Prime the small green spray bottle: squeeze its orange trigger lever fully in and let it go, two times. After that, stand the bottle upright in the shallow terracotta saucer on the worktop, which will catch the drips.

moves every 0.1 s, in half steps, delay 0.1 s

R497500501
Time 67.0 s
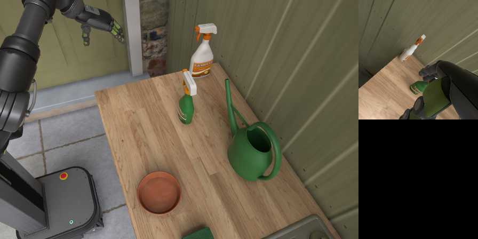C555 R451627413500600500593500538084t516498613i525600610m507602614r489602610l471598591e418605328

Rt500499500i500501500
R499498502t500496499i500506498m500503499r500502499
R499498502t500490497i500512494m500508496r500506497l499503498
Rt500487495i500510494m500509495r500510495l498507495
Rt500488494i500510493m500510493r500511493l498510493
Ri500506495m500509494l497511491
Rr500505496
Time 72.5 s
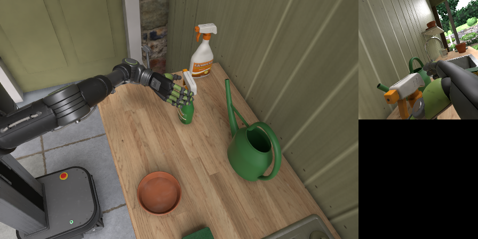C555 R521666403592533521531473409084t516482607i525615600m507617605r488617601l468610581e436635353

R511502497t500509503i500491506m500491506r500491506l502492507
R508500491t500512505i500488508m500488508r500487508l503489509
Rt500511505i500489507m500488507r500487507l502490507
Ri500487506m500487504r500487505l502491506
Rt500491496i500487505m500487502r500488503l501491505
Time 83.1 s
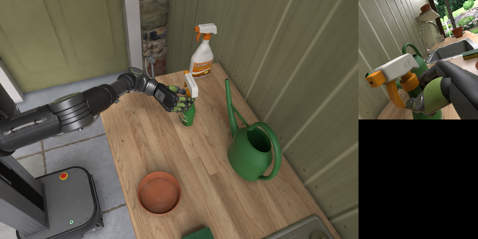C555 R523677400590534527533487406025t516526614i525567613m507567615r489571612l472567600e439639350

Rt503527488i499487497m499489495r500494499
Rt502522492i499492498m499492497
R496496502t503527491i500490498m500490498l500497500
R494488501
R496476500
R493458489501498498500
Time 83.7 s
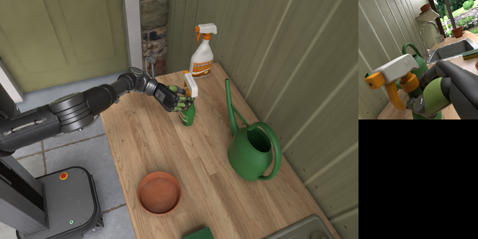C555 R523677400590535527533487406023t516525613i525564613m507565615r489568611l472561599e439638350

R490444475501496498500
R482440449501488498500e498456419
R475448426500480500500t504525492i499493499
R470464411500478500500t504523493i499494499m499492497
R468476403500480500500t504522494i499495499
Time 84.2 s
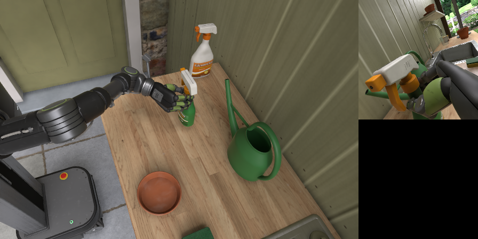C555 R519665388587534536542488410023t515525613i525564613m507564615r489568611l472561599e436627327

R468486403500482500500t504521494
R466490402501482498500
R466496402500484500500t504522494i500494499
R467498405500484500500t504523493
R471498421500486500500t504524493i500493499
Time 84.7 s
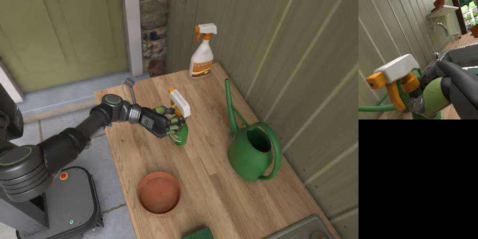C555 R512663364580534549555488418024t516525613i524565613m506564615r489568611l472561599e427629299

R474500435500490500500
R478500444500492500500
R478502449501490498500i499492498e439650451
R479502447501490498500e432656472
R479504438500490500500t503525492i499491498m500490496e424622486
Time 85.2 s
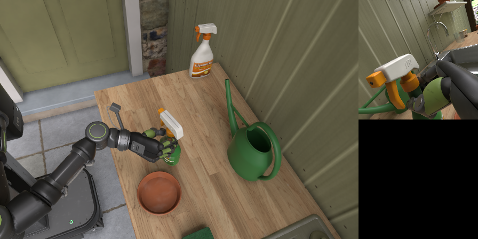C555 R506664345574534558565488425023t517526613i524565613m506565615r489568611l472561599e406664277

R478502433500488500500t503527491i500490498e419590495
R474506420500488500500t504529490i500489498m500489496r500497499e408570497
R472508419501486498500t504528490m499490496
R475508430499486497500t504526491i499491498
R480506448499490497500t504524492i499493498r500498500
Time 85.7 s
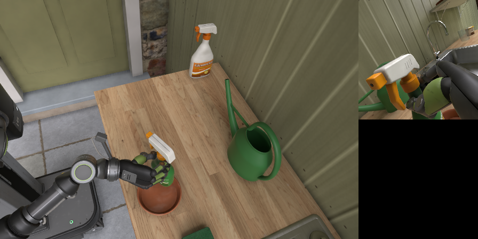C555 R500666326567534567573488433023t516525613i525564613m507565615r489568611l472561599e384681276

R488504467m500491496
R493502481t504523493m500491497
Rt504523493i500495499m500492497
Rt504522493r499497499
Rt504521494i500496499m499493497
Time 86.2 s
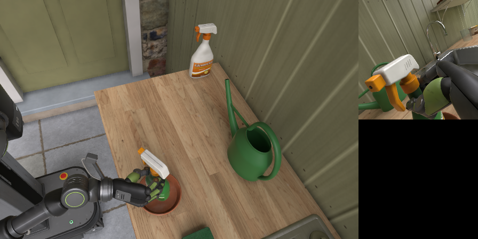C555 R498668319565534568575487435023t516524614i524564613m507564615r489568611l472561599e380681276

Rt504520494i500496499r500498500
Rr500499500
hold
R500496504
Rt504522494r500498500
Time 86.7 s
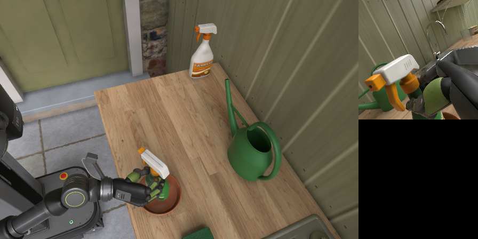C555 R498668319565534568575487435024t516524614i524564613m506564614r488567611l472561599e380681276

R498496503
hold
hold
R499504502501500503500
R502514501500500504500
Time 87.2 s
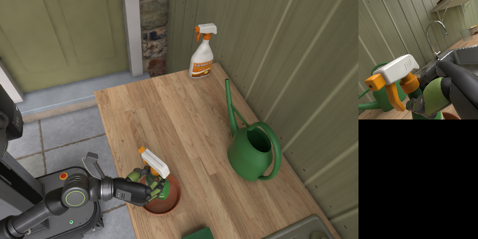C555 R498668319565534568575488435024t516524614i524564613m506564614r489567611l472561599e380681276

R502520501
R500520500499500502500
R499518502
R499514502
R499508502
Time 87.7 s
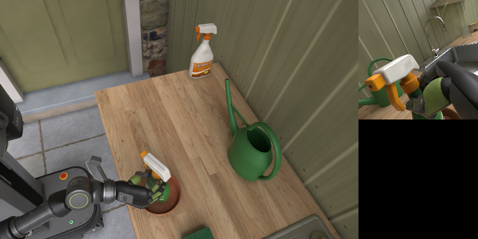C555 R498674319564536568575489435024t516524614i524564613m506564614r489567611l472561599e380681276

R497504501
hold
R496500502
hold
Rr500497499
R499502502t503517496i500497500m500494499r500498499
Rt501506499i500499500m500498499r500499500
R499504502t500499500i500501500m500500499r500501500
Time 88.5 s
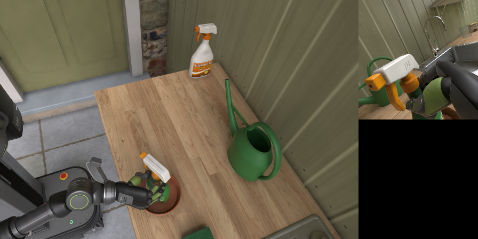C555 R498675319564535568575489435024t517525614i524565613m507565615r489568611l472561599e379681276

R499502502t500498500m500501499r500501500l500502500
R499500502t500498500i500501500m500501500r500502500l500503500
Rt500498499i500503500m500502500r500503500l500504500
Rt499496499i500509501m500507500r500506500l500509500
Rt499492500i500519501m500512500r500510500l499517499
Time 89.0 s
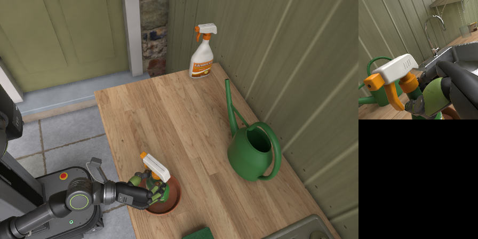C555 R498675319564535568575489435031t517520613i524566613m507568614r489572611l473562599e379681276

Rt500489500i500524499m500516500r500513500l499521498
R501498503t500486500i500520498m500519500r500516500l499521496
R499498502i500513498m500516500r500512500l499519495
R494498494t500495500r500509500
R484498483t500501500i501505499
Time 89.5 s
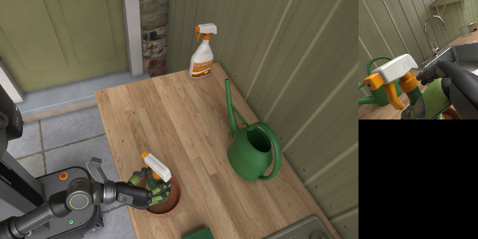C555 R498675319564535568575489435067t516506613i524588613m507591615r489590612l472587596e379681276

R473498472t500502500
R463496461t500501500i501504499m500502500r500502500
R453492450t500494500i500509498m500507500r500507499l500505498e435480502
R445488440t500488499i500512496m500512498r500512497l499509495
R444480438t500484496i500518492m500515495r500514494l497513492
